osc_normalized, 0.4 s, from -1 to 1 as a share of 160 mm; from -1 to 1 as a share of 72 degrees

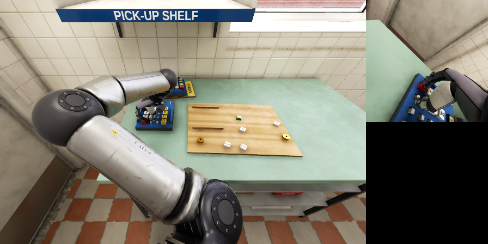R 383 -413 52, -3 -1 -100, 98 21 -3, 32, tips 13 17 105, 21 62 106, 5 63 106, -9 33 55. Base. Head -67 45. Camera 81 -76 458, 28 -66 -70, -92 -39 0

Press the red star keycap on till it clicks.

[0.000, -0.004, 0.085, 0.000, 0.001, -0.004, 0.20, 0.000, 0.000, 0.000, -0.007, -0.007, -0.007, -0.001, -0.020, -0.011, 0.000, 0.000, 0.000, 0.000, 0.000, 0.000, 0.000, 0.000]
